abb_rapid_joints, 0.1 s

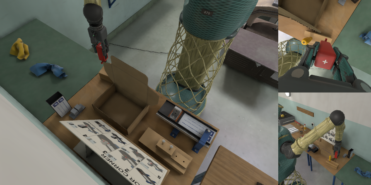R joints 150 35 -6 122 -57 -33 22, 575 -432 277, 0 -1 -100, 10 -99 1, 42. Torso joints 827. Base. Camera 1102 125 988, -46 -27 -84, -51 86 0
MoveAbsJ [149.8,35.0,-5.8,122.4,-57.2,-32.7,21.6], vmax, fine, tool0;
g_MoveTo 41.6;
Set_torso [827.2];
Set_base [0.0,0.0,0.0];

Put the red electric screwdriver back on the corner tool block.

MoveAbsJ [149.2,34.6,-6.7,123.3,-58.1,-30.9,22.3], vmax, fine, tool0;
g_MoveTo 31.6;
Set_base [0.1,0.0,0.0];
